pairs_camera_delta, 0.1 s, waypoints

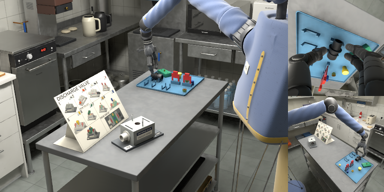R 61 -188 2730, 19 90 40, 20 -43 88, 51, tips 0 -38 177, 15 36 178, -15 36 179. Base. Camera 1025, -2 -91 -40

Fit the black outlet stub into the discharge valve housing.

position x=-1 y=+5 z=+3 rotation rx=+0.4 ry=-0.6 rz=+0.3 grip=-1 thumb thumb_x=+0 thumb_y=+0 thumb_z=+0 index index_x=+0 index_y=+0 index_z=+0 middle middle_x=+0 middle_y=+0 middle_z=+0 | base forward=+0 left=+0 turn_left=+0.0
